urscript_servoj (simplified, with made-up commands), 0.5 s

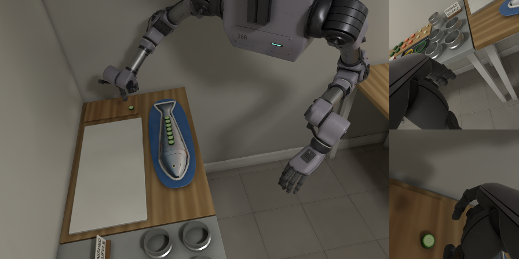R joints -30 58 84 45 -91 157, 138 -678 98, 1 1 -100, -93 -37 -1, 23, tips 16 20 109, 23 73 110, 5 43 74, -11 40 66, -27 37 59. L joints -45 5 139 19 -60 -26, 220 234 149, 0 0 -100, -90 44 0, 96, tips 15 12 123, 26 -105 124, 5 -106 125, -16 -106 122, -40 -102 103. Torso joints 710. Base. Camera 933 401 1027, -56 -47 -68, -58 81 -8
right: servoj([-0.5165, 1.0086, 1.4714, 0.7840, -1.5853, 2.7355])
right: rq_move(193)
right: set_thumb([0.016, 0.020, 0.109])
right: set_index([0.023, 0.073, 0.110])
right: set_middle([0.005, 0.043, 0.074])
right: set_ring([-0.011, 0.040, 0.066])
right: set_little([-0.027, 0.037, 0.059])
left: servoj([-0.7934, 0.0849, 2.4337, 0.3253, -1.0434, -0.4492])
left: rq_move(0)
left: set_thumb([0.015, 0.012, 0.123])
left: set_index([0.026, -0.105, 0.124])
left: set_middle([0.005, -0.106, 0.125])
left: set_ring([-0.016, -0.106, 0.122])
left: set_little([-0.040, -0.102, 0.103])
set_torso([0.710])
set_base([0.000, 0.000, 0.0000])

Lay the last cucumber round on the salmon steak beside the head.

right: servoj([-0.5018, 1.0113, 1.4407, 0.8057, -1.5865, 2.7399])
right: rq_move(192)
right: set_index([0.024, 0.073, 0.110])
left: servoj([-0.7926, 0.0835, 2.4337, 0.3243, -1.0449, -0.4500])
